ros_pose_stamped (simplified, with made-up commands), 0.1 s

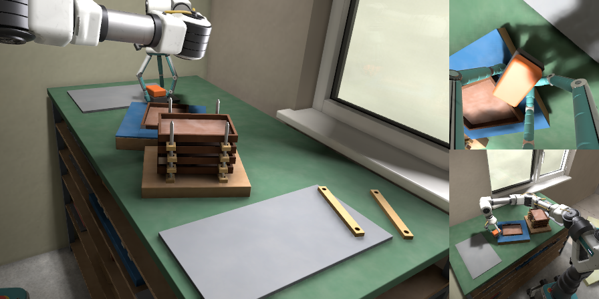R 512 -482 859, -18 -3 -98, 48 -87 -7, 36, tips 0 -41 199, 5 16 194, -4 16 194. Base. Camera -738 -484 1290, 88 -17 -44, -15 -99 8
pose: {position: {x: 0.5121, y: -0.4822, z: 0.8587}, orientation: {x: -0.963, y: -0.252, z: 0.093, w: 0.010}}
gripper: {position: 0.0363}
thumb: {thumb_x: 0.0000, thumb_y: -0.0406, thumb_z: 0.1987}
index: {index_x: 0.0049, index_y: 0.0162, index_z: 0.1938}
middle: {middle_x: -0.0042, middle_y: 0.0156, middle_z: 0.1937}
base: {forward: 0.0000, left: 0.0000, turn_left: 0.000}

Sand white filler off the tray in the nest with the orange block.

pose: {position: {x: 0.5153, y: -0.5004, z: 0.8565}, orientation: {x: -0.968, y: -0.238, z: 0.079, w: 0.014}}
gripper: {position: 0.0216}
thumb: {thumb_x: 0.0000, thumb_y: -0.0037, thumb_z: 0.1891}
index: {index_x: -0.0043, index_y: -0.0078, index_z: 0.1858}
middle: {middle_x: 0.0030, middle_y: -0.0052, middle_z: 0.1877}
base: {forward: 0.0002, left: -0.0002, turn_left: 0.001}
